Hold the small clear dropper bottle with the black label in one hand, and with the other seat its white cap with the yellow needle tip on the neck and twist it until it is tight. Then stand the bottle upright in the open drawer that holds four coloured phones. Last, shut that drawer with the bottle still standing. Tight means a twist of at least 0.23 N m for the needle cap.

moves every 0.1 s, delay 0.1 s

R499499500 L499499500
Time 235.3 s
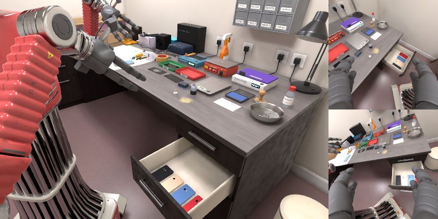C531 R464548390536557574569537437126t518426647i518574647m482574647r482426647e423568288 L452547504570568479473498404126t518574647i518426647m482426647r482574647e384578547

Re499496497
Re497489492
Re495484488
R500500501t500502500i500498500m500498500r500502500e494485489 L501499500t500498500i500502500m500502500r500498500
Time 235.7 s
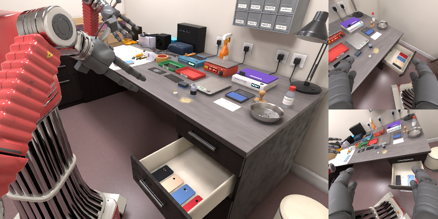C531 R464548390536557573569537437126t518426647i518574647m482574647r482426647e422566287 L452547504570568479473498404126t518574647i518426647m482426647r482574647e384578547

R502507504500501498500t500505500i500495500m500495500r500505500e495497495 L506504502t500494500i500506500m500506500r500494500e492499501
R504515508501503495500t500508500i500492500m500492500r500508500e496509500 L513510504500500501500t500491500i500509500m500509500r500491500e487498502
R506526514501505493500t500510500i500490500m500490500r500510500 L521517506501500502500t500490500i500510500m500510500r500490500e488499501
R508531517501506491500t500510500i500490500m500490500r500510500 L526519506501500502500t500491500i500510500m500510500r500490500
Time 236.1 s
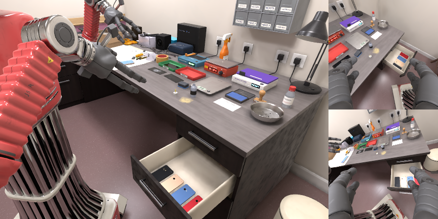C531 R466553393541555573568534436117t518433647i518566647m482566647r482434647e420564284 L456550505569569479473498404116t518566647i518434647m482434647r482566647e381578547

R509536519501507490500t500508500i500490500m500490500r500510500 L529523507501499502500t500493500i500510500m500510500r500490500
R509538520501507490500t500506500i500490500m500490500r500510500 L531525508501499503500t500494500i500510500m500510500r500490500
R510536519501507490500t500505500i500489500m500489500r500511500 L531524508501500502500t500495500i500511500m500511500r500489500
R510538520502508489500t500506500i500489500m500489500r500511500 L531524508501500502500t500494500i500511500m500511500r500489500
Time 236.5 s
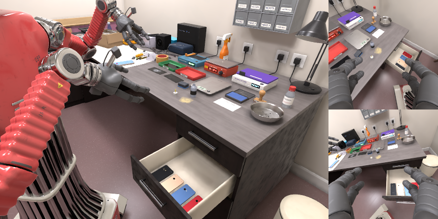C531 R470568400554548569566526430094t518444647i518554647m482554647r482446647e419576289 L468560508566572480474498404093t518556647i518447647m482447647r482553647e380577548

R510537519502508489500t500507500i500496500m500496500r500504500 L530523508501500502500t500493500i500511500m500511500r500489500e507498501
R509538520501508489500t500508500i500496500m500496500r500504500 L531524508501500502500t500492500i500511500m500511500r500489500
R510537520501508489500t500502500i500499500m500499500r500501500e482540525 L532524508501499502500t500492500i500511500m500511500r500489500
R511537520501508489500t500505500i500485499m500485499r500515499 L531523508502499502500t500492500i500505500m500505500r500495500
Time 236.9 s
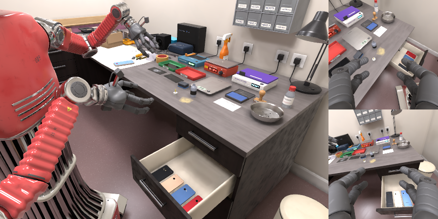C531 R475583408567538563562518424077t518453647i518546647m482546647r482454647e414593298 L481571511564575481474498404071t518547647i518460647m482460647r482540647e382575548

R510538519501507489500t500498500i500499500m500499500r500501500 L531523508501500502500t500491500i500504500m500504500r500496500
R510538519501507489500t500502500i500501500m500501500r500499500 L531524507501500503500t500491500
R510538520501508489500t500502500i500505500m500505500e470535533 L532524507501500503500t500495500
R510537520501508489500e470531535 L531523505501500502500t500499500i500502500m500502500r500498500
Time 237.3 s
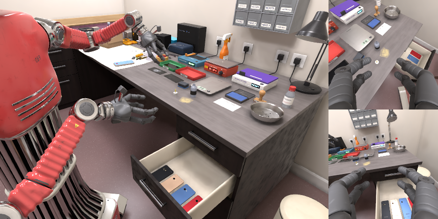C531 R480599416578526557556511418073t518454647i518543647m482543647r482457647e404608310 L494582514560578483474499403055t518536647i518465647m482465647r482535647e386568551

R509533517501506490500e472526533 L527521504501500502500t500496499i500508499m500508499r500492499
R508529515501505492500e473522531 L523518503t500498500i500501500m500501500r500499500
R507527514501506492500e474519533 L522517503500499501500t500499500e517495498
R508526514501506492500e468519541 L523519502500499501500e521519490
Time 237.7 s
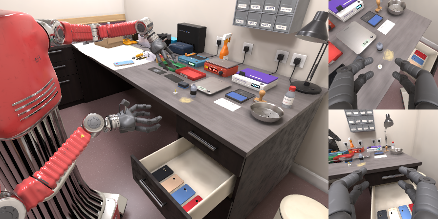C531 R484612423585514550550505413072t518456647i518544647m482544647r482457647e393619323 L505591516558580484474500403049t518534647i518469647m482469647r482531647e393557553

R508528515501506492500e458520552 L525520501i500498500m500498500r500502500
R508526514501505492500e454516559 L523519499501500501500
R506522512501505493500e455509562 L520516499501500502500
R504517509500504494500e463502557 L516513499
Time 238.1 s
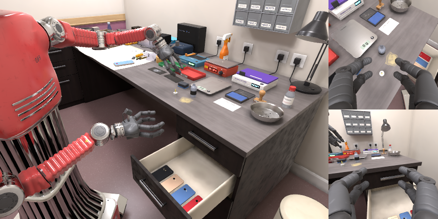C531 R488625429590503543543501410072t518456647i518544647m482544647r482457647e373627350 L515600517555582485475500403052t518534647i518466647m482466647r482534647e405568546

R502513506500503497500e473498546 L511509500
R501508504e484497528 L506505500501500500500
Re494499511
hold
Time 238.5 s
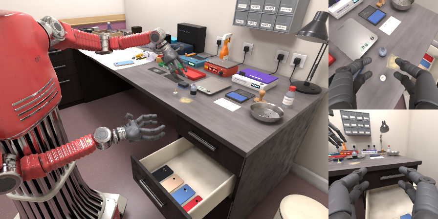C531 R488629431591500540540500409072t518456647i518544647m482544647r482457647e366627362 L518603517555582485474500403052t518534647i518466647m482466647r482534647e408571544

hold
hold
hold
R499497500 L499498500
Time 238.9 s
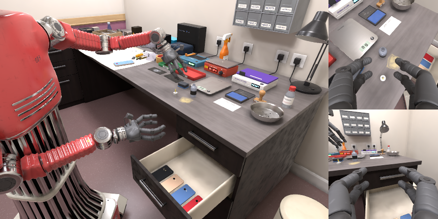C531 R488629431592500540540500408072t518456647i518544647m482544647r482457647e366627362 L518603516555582486475500403052t518534647i518466647m482466647r482534647e408571544

R499496500 L499497500
hold
R500498499 L499498500
hold
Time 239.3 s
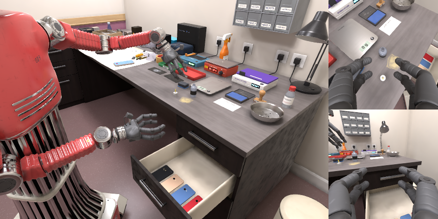C531 R488628431592500540540500408072t518456647i518544647m482544647r482457647e366627361 L518603516555582486475500403052t518534647i518466647m482466647r482534647e408571544

hold
L510504498t500497500i500503500m500503500r500497500
L522510495t500495500i500505500m500505500r500495500
L533516492500499500500t500495500i500505500m500505500r500495500
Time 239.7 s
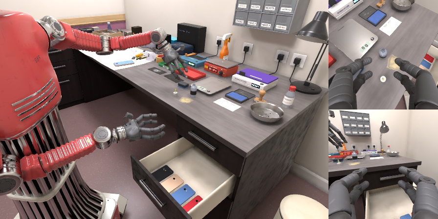C531 R488628431592500540540500408072t518456647i518544647m482544647r482457647e366627361 L521604516555582486475500403049t518532647i518467647m482467647r482533647e409572543

L535517491t500495500i500505500m500505500r500495500
L532515491t500495500i500506500m500506500r500494500
L527512492t500495500i500506500m500506500r500494500
L519508495t500495500i500506500m500506500r500494500
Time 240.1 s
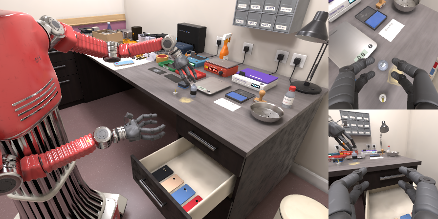C531 R488628431592500540540500408072t518456647i518544647m482544647r482457647e367627361 L534611513555583486475500403036t518526647i518474647m482474647r482526647e421578533

L513506497t500495500i500506500m500506500r500494500
L506502499t500495500i500506500m500506500r500494500
Lt500495500i500506500m500506500r500494500
Lt500495500i500506500m500506500r500494500
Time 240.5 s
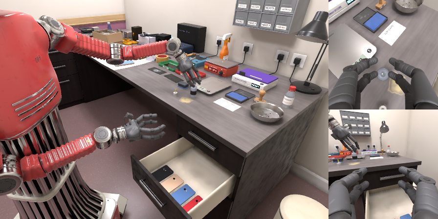C531 R488628431592500540540500408072t518456647i518544647m482544647r482457647e366627361 L539614512555582486475500403022t518519647i518481647m482481647r482519647e426580529

L499499500t500495500i500506500m500506500r500494500
Lt500495500i500506500m500506500r500494500
Lt500495500i500506500m500506500r500494500
Lt500495500i500506500m500501499r500499499
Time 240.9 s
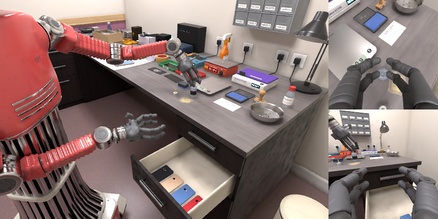C531 R488628431592500540540500408072t518456647i518544647m482544647r482457647e366627361 L539614512555582486476500403009t518513647i518488647m482486648r482514648e426580529

Lt500495500i500506500
Lt500495500i500506500
Lt500499500i500502499m500503499r500497499
Lt500497498i500506497m500508498r500492498
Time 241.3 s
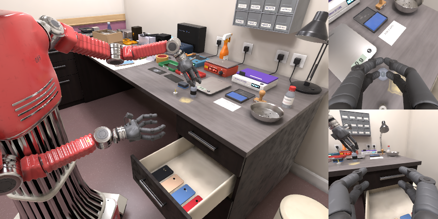C531 R488628431592500540540500408072t518456647i518544647m482544647r482457647e366627361 L539614512555582486476500403000t518508647i518494648m482486647r482514647e426580529

Lt500494496i500510494m500513495r500487495
Lt500492496i500513494m500515494r500485494
Lt500498499i500503498m500506498r500494498
hold
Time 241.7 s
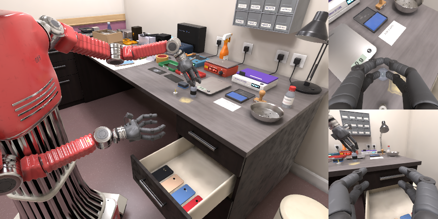C531 R488628431592500540540500408072t518456647i518544647m482544647r482457647e366627361 L539614512555582486476500403000t518507646i518495646m482487647r482513647e426580529

L499497500t500499499
L498491498
L496483494
L492476485500501500500i500503499
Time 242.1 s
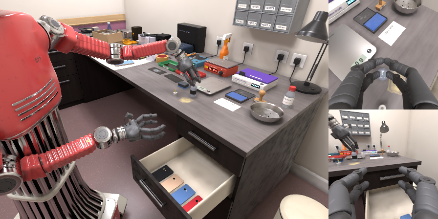C531 R488628431592500540540500408072t518456647i518544647m482544647r482457647e366627361 L539612511555582486476500403000t518508646i518495646m482487647r482513647e426579529

L488475476500502500500
L483481463500504500500
L479490454500505500500e496503501
L477497448499505500500t500498500i500504499
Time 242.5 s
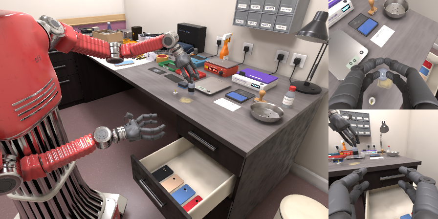C531 R488628431592500540540500408072t518456647i518544647m482544647r482457647e366627361 L533604499555582484472500404000t518508646i518495646m482487647r482513647e426578530

L476498447499505500500
L477499447499506500500
L477499447500506500500t500497499
L477499448500505500500
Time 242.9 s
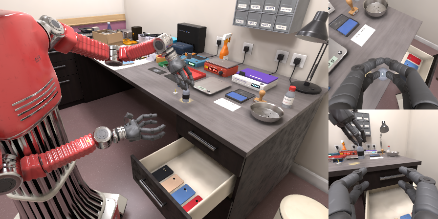C531 R488628431592500540540500408072t518456647i518544647m482544647r482457647e366627361 L524604477554582480465500406000t518508646i518495646m482487647r482513647e425582528

L477499448500505500500
L476501447500505501500e509510483
L477503448499505500500e509511482
L476507450499505500500e507513481
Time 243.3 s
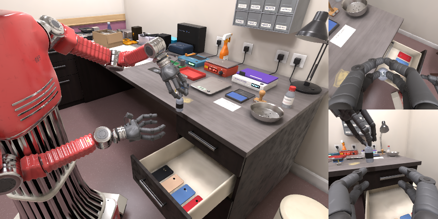C531 R488628431592500540540500408072t518456647i518544647m482544647r482457647e366627361 L515604456552582477459500409000t518508646i518495646m482487647r482513647e428587522

L474510451500506500500
L470511457500505500500
L467511467500505500500
L467511478500504500500
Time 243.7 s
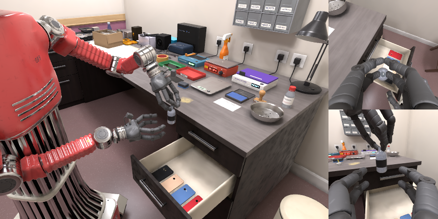C531 R488628431592500540540500408072t518456647i518544647m482544647r482457647e366627361 L504609437550582473452500412000t518508646i518495646m482487647r482513647e430592514

L470509484500503500500
L477506489499502500500
L485503494499502500500
L492501497
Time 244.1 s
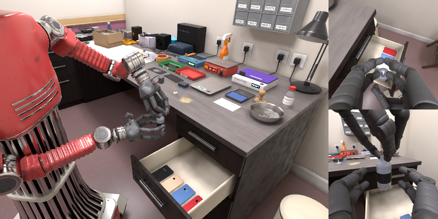C531 R488628431592500540540500408072t518456647i518544647m482544647r482457647e366627361 L493613431549582470449500414000t518508646i518495646m482487647r482513647e426597513

hold
hold
Lt500498499i500503498
hold
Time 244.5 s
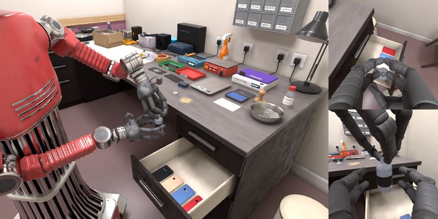C531 R488628431592500540540500408072t518456647i518544647m482544647r482457647e366627361 L492613430549582470448500415000t518508646i518495646m482487647r482513647e425597513

hold
hold
R499499500500500499500i500499500m500499500r500501500e499499500
R499500499t500504500i500496500m500496500r500504500e499499500 L499499500i500504499
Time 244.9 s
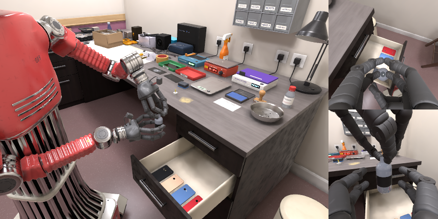C531 R488628431592500540540500408072t518456647i518544647m482544647r482457647e366627361 L492613430549582470448500415000t518508646i518494646m482487647r482513647e425597513

Rt500507500i500492500m500492500r500508500e499500501
Rt500510500i500490500m500490500r500510500
Rt500511500i500489500m500489500r500511500 Li500504498
Rt500511500i500488500m500488500r500512500
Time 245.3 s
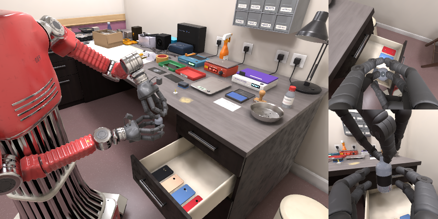C531 R488628431592500540540500408055t518464647i518535647m482535647r482465647e366627361 L492613430549582470448499415000t518508646i518495646m482487647r482513647e425597513

Rt500511500i500488500m500488500r500512500
Rt500511500i500488500m500488500r500512500
Rt500506500i500493500m500493500r500506500
Rt500502499i500497499m500498499r500503499
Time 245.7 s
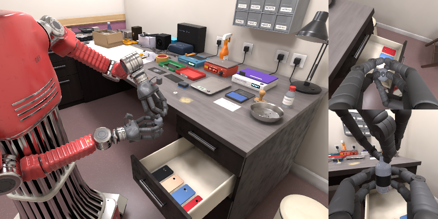C531 R488628431592500540540500408031t518477648i518524648m482523647r482477648e366627361 L492613430549582470448500415000t518508646i518495646m482487647r482513647e425597513

Rt500513495i500481493m500482493r500519493
Rt500525489i500465483m500466483r500535483 Li500503499
Rt500532484i500456474m500457475r500544474
Ri500457475r500542475
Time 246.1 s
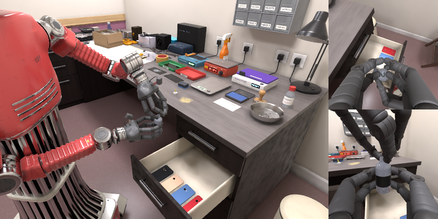C531 R488628431592500540540500408026t518480646i518522646m482521646r482480646e366627361 L491613430549582470448499415000t518508646i518495646m482487647r482513647e425597513

Rm500459477
Rt500529485r500540477 Li500504498
hold
hold
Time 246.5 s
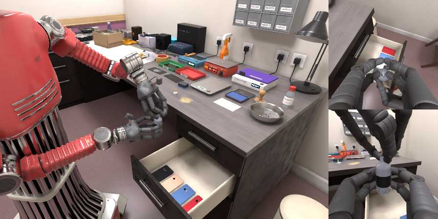C531 R488628431592500540540500408025t518480646i518521646m482520645r482480645e366627361 L491613430549582470448499415000t518508646i518495646m482487647r482513647e425597513

L500498500t500500499i500501499m500504498r500496498
Lt500511501i500489501m500494500r500506500
L500497500t500522501i500476501m500483500r500516500
L500495501t500523501i500473501m500480500r500519500
